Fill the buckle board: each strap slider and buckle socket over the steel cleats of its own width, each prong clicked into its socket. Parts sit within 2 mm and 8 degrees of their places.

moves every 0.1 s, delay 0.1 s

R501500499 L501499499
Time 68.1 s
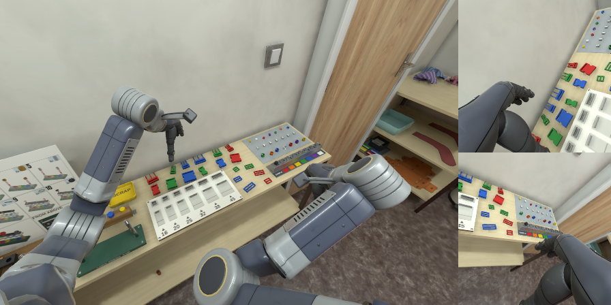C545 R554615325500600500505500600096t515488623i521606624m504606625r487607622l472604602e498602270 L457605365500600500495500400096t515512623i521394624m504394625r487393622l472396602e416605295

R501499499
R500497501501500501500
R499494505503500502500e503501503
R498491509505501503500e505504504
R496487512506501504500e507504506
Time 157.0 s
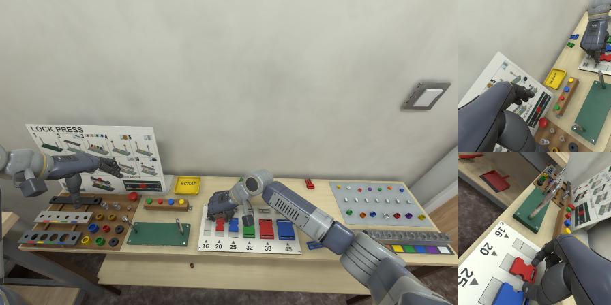C545 R491664332500600500400500506018t515525624i515570625m507545563r490543556l478541551e575616283 L412609327500600500446500416096t515512623i521394624m504394625r487393622l472396602e393612253

Rt500497500
R501499499
R500499500
R500499502
R501499504
R501498506t500498501
R501497507
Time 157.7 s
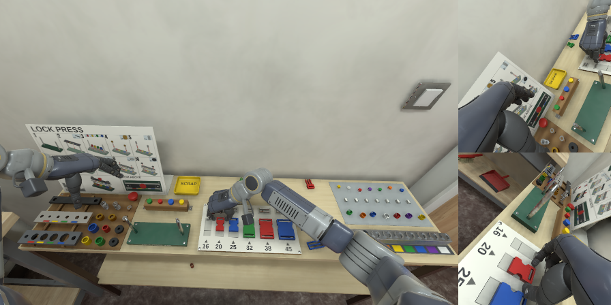C545 R491664333500600500400500506019t515524624i515570625m507545563r490543556l478541551e575616283 L412609327500600500446500416096t515512623i521394624m504394625r487393622l472396602e393612253

R501495506
R501490502
R505486502m500499502r500499502l500499501
R514483505t500501500m500499505r500498504l500499503
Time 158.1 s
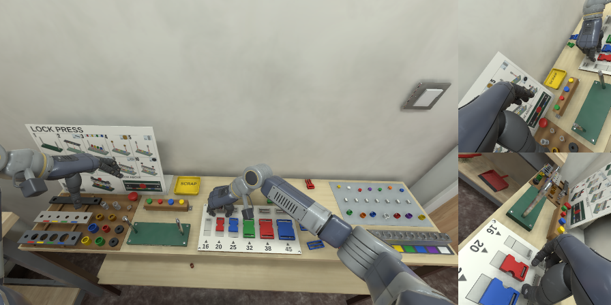C545 R491662336500600500400500506021t515522625i515570625m507545563r490543556l478541551e574614285 L412609326500600500446500416096t515512623i521394624m504394625r487393622l472396602e393612253

R525484511500499501500m500500506r500499503l500499503
R535488517500498500500m499500506r500499506l501499506e514490503
R541493520500497500500m499500505r500499505l500500504e515489504
R542497520500497500500m500500502r500500504l500500503
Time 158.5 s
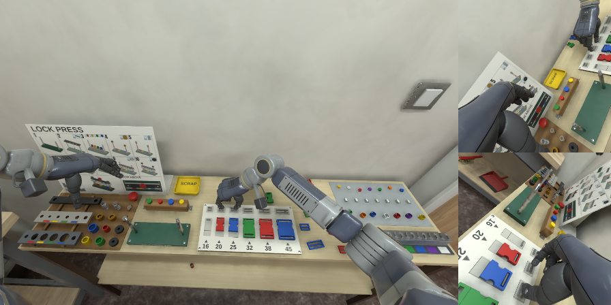C545 R501655341500600500400500504020t515523625i515570625m507544569r490541560l478540555e579611286 L412609327500600500446500416096t515512623i521394624m504394625r487393622l472396602e393612253

R542499520500498500500m500500502r500500502l500500502
R542499520500497500500m500500502r500500502
R542501520
R541503521500498500500
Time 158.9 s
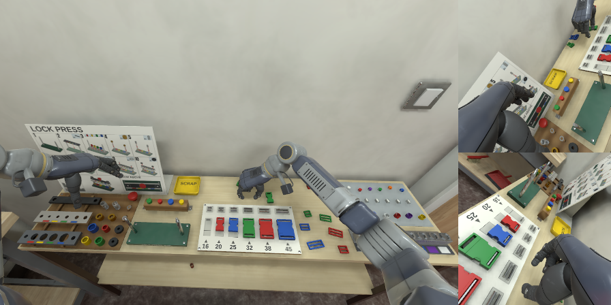C545 R519655350500600500400500500019t515523625i515571626m506544573r490541565l478540558e583607287 L412609326500600500446500416096t515512623i521394624m504394625r487393622l472396602e392612253

R537507518500497500500m500500501l501499501
R530510514
R521511509e498492508
R513510505500499499500e498494506
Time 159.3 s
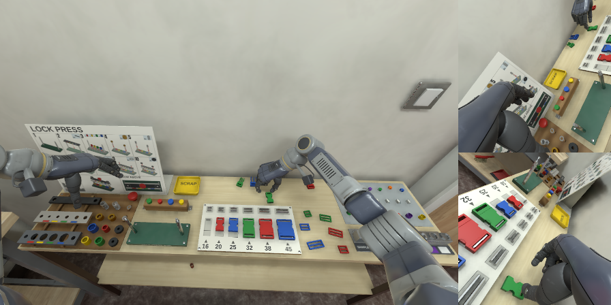C545 R535658358499600500400499497019t515523625i515571626m506544574r490541566l479539560e584604290 L412609326500600500446500416096t515512623i521394624m504394625r487393622l472396602e392612253

R507507502e497497504
hold
hold
R500500499
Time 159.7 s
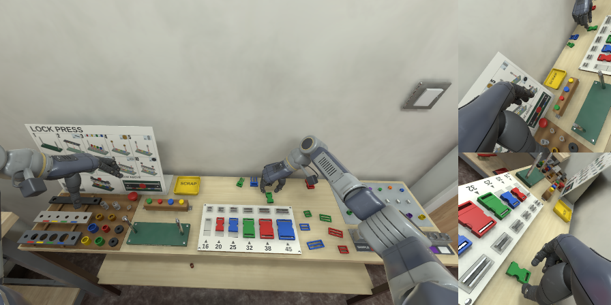C545 R539661360500600500400500496019t515523625i515571626m506544574r490541566l479539560e583602291 L412609326500600500446500416096t515512623i521394624m504394625r487393622l472396602e392612253

hold
hold
R500504499
R500508499
R501509499
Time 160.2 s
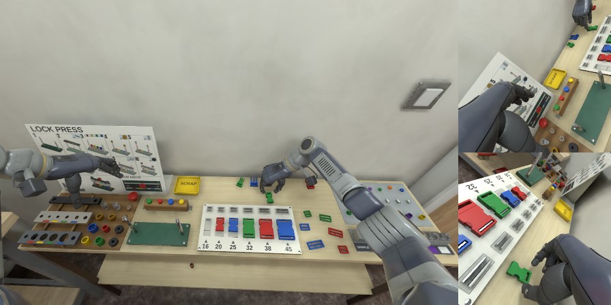C545 R539662360500600500400500496019t515523625i515571626m506544574r490541566l479539560e583602291 L412609326500600500446500416096t515512623i521394624m504394625r487393622l472396602e392612253

R501509499
R500507498
R500504498
R500502499
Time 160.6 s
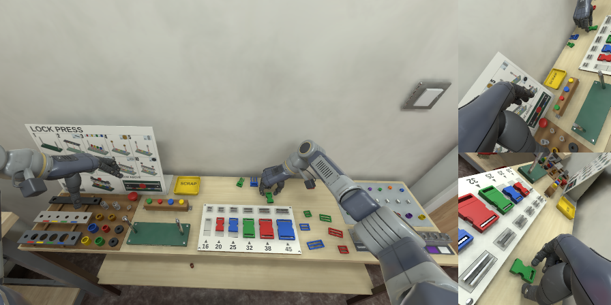C545 R539666360500600500400500496019t515523625i515571626m506544574r490541566l479539560e582603291 L412609326500600500446500416096t515512623i521394624m504394625r487393622l472396602e392612253

hold
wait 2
Rt500507500i500495500
hold
Rt500507500i500495500
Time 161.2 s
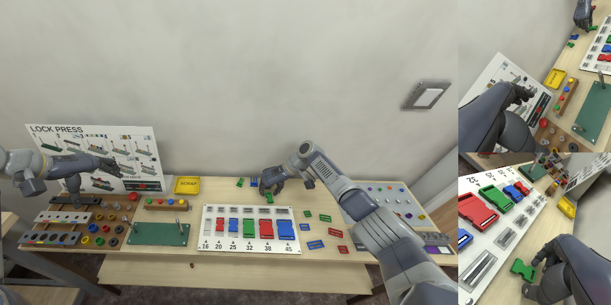C545 R539666360500600500400500496017t515524625i515570626m506544574r490541566l479539560e581603291 L412609326500600500446500416096t515512623i521394624m504394625r487393622l472396602e392612253

Rt500506500i500495500
Rt500502499i500498499
Rt501507498i501493498m500500499r500500499l500500499
Rt501512496i501488496m500500497r500500497l500500497
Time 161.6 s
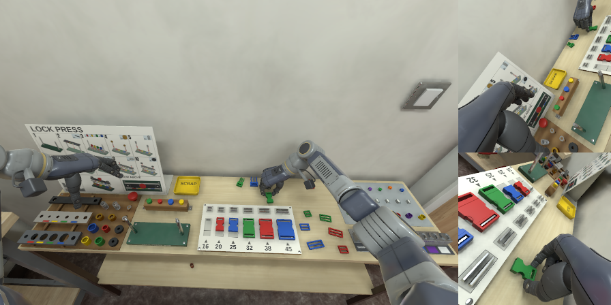C545 R539666360500600500400500496010t515530625i515566626m506544574r490541566l479539560e581603292 L412609326500600500446500416096t515512623i521394624m504394625r487393622l472396602e392612253

Rt501515495i502486496l501500497
R501497498m500500497r500500497
R501494498i502486496m500500497r500500497l501501497
R498489497m500500497
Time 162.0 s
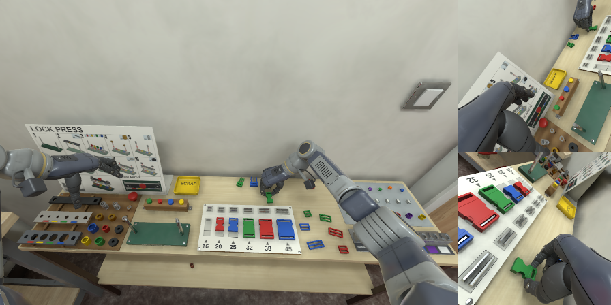C545 R539666360500600500400500496008t515531624i516565625m506544571r490540563l479539557e582603291 L412609326500600500446500416096t515512623i521394624m504394625r487393622l472396602e392612253

R493482496m500500497r500500497l500500498
R485479491m500500497r500500497l500500498
R473479486500501500500
R463483481500502500500m500500497r499501498l500501498e501505495
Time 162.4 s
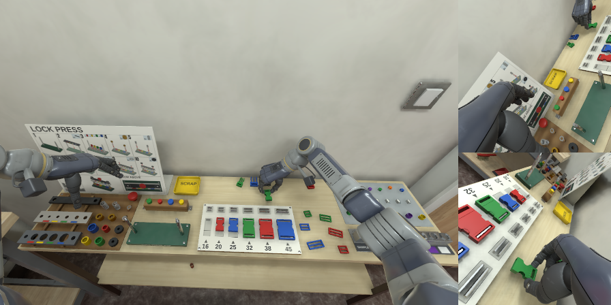C545 R535659358500600500400500496008t515531624i515565625m506544567r491540559l479539554e583604290 L412609326500600500446500416096t515512623i521394624m504394625r487393622l472396602e392612253

R457488478500502501500e498506496
R455494477500502501500e493508497
R454498477500502500500m500501498r500501499l500501499e489509499
R454499477500502500500e487508501
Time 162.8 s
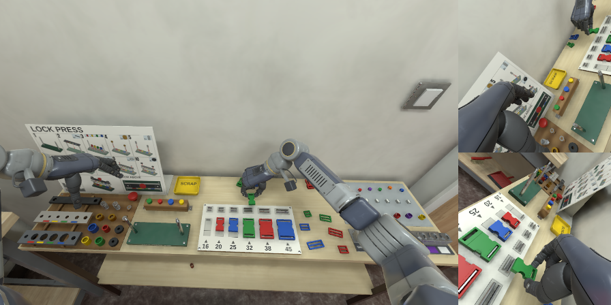C545 R517654350500600500400500499008t515531624i515565625m507544564r490541557l479540552e583607288 L412609326500600500446500416096t515512623i521394624m504394625r487393622l472396602e392612253

R454499476e486506502
R454500476500502501500r500501499e484505503
R455502477
R461506480500502500500
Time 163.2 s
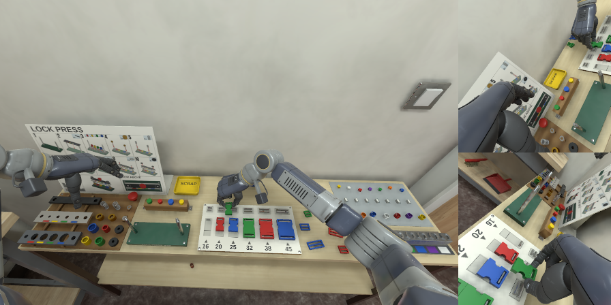C545 R496654340500600500400500502009t515531624i515565625m507545563r490542556l478541551e577610289 L412609326500600500446500416096t515512623i521394624m504394625r487393622l472396602e393612253

R469510484
R479511488
R489511493
R496508496
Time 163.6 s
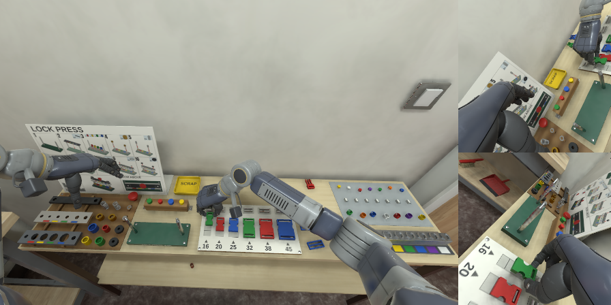C545 R482658333500600500400500503009t515531624i515565625m507545563r490542556l478541551e570612290 L412609327500600500446500416096t515512623i521394624m504394625r487393622l472396602e393612253

hold
hold
hold
hold
R501502500500501501500
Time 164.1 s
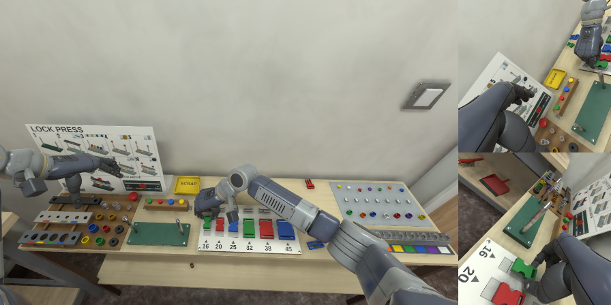C545 R480660332500600500400500503009t515531624i515565625m507545563r490542556l478541551e569613289 L412609327500600500446500416096t515512623i521394624m504394625r487393622l472396602e393612253

R502504500500502501500
R502505499
R501505498
R501506499
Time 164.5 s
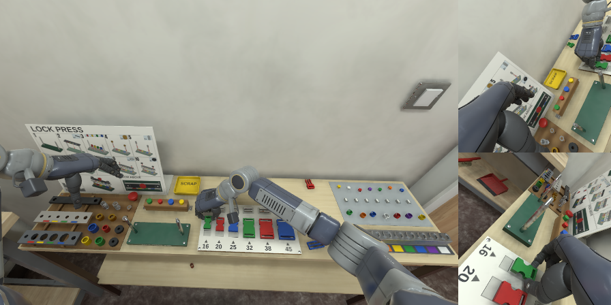C545 R481662332499600500400499505009t515531624i515565625m507545563r490542556l478541551e569614288 L412609327500600500446500416096t515512623i521394624m504394625r487393622l472396602e393612253

R500505499
hold
R501500499
hold
hold
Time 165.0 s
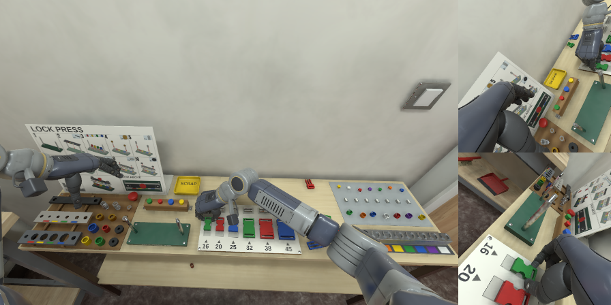C545 R481664332499600500400499505009t515531624i515565625m507545563r490542556l478541551e568614287 L412609327500600500446500416096t515512623i521394624m504394625r487393622l472396602e393612253

Rt500507498i501493498
R501500499t500499500i500499500
Rt500499500i500502500
Rt500498500i500503500
Rt500497500i500503500
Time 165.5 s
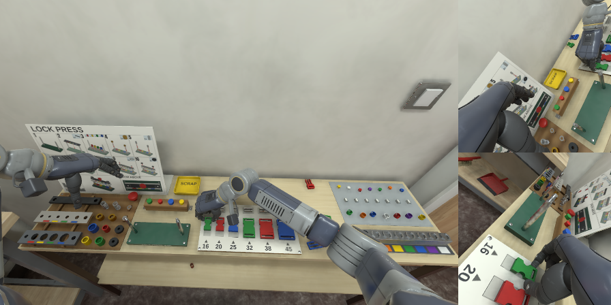C545 R481664332499600500400499505011t515530624i515567625m507545563r490542556l478541551e568614287 L412609327500600500446500416096t515512623i521394624m504394625r487393622l472396602e393612253

hold
Rt500497500
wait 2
Rt500497500
hold
R501499500
R500499502
